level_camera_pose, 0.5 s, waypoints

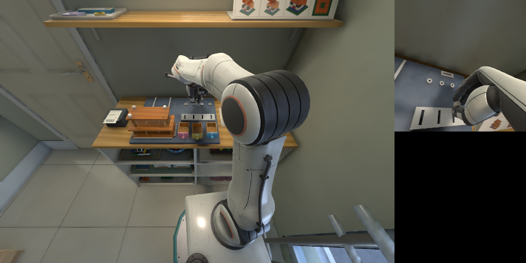R -11 502 662, 0 100 1, 44 -1 90, 9, tips 22 50 177, 34 80 178, 9 81 178, -14 61 80, -31 60 72. Base. Camera 655, 0 77 64, 100 0 0
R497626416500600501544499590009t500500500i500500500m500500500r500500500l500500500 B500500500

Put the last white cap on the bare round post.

R464613385500600500548500588000t501510497i499496498m500495498l501500500
